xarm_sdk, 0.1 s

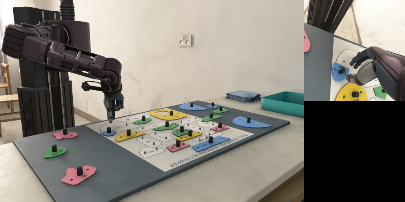R 397 -244 72, 1 1 -100, -44 90 0, 22, tips 12 22 104, 20 56 105, 5 57 105, -8 34 55, -18 33 50. Base. Camera 836 -985 333, -35 91 -23, 93 36 0
arm.set_servo_cartesian([397.2, -244.1, 72.2, 179.9, 0.6, -153.7])
arm.set_gripper_position(235)
arm.move_thumb(12.4, 21.7, 104.1)
arm.move_index(20.3, 56.3, 105.3)
arm.move_middle(5.1, 56.9, 105.3)
arm.move_ring(-8.0, 34.2, 55.2)
arm.move_little(-17.8, 33.2, 49.7)
base.move(0.0, 0.0, 0.0)

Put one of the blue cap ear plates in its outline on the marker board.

arm.set_servo_cartesian([386.1, -244.2, 63.3, 180.3, 0.3, -150.5])
arm.set_gripper_position(236)
arm.move_thumb(12.5, 21.2, 104.2)
arm.move_index(20.3, 57.0, 105.3)
arm.move_middle(5.0, 57.0, 105.2)
arm.move_ring(-8.0, 34.2, 55.1)
arm.move_little(-17.3, 32.8, 50.6)
base.move(0.0, 0.2, 0.0)
